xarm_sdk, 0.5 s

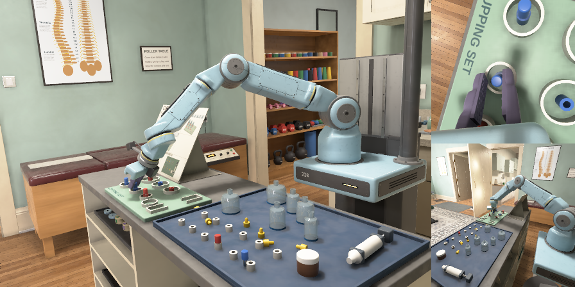R 707 -316 47, 29 -50 -82, -87 -50 0, 21. Base. Camera 1108 763 373, -55 -81 -18, -82 57 -6
arm.set_servo_cartesian([706.8, -316.3, 47.2, -179.9, -35.0, -60.0])
arm.set_gripper_position(250)
base.move(0.0, 0.0, 0.0)

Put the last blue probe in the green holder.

arm.set_servo_cartesian([704.8, -317.6, 56.7, -179.8, -35.0, -60.0])
base.move(0.1, -0.1, 0.0)
